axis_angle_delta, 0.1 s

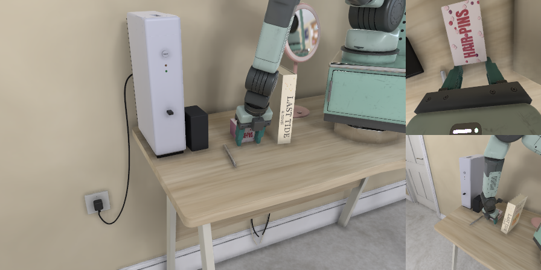R 257 -314 18, -26 -23 -94, -66 75 0, 52. Camera 1153 4 464, -80 -43 -42, -46 89 -2

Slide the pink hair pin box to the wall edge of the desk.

position: -2.6 -2.3 0.0; rotation: -0.73 0.53 -0.43 0.1; gripper: 5.0
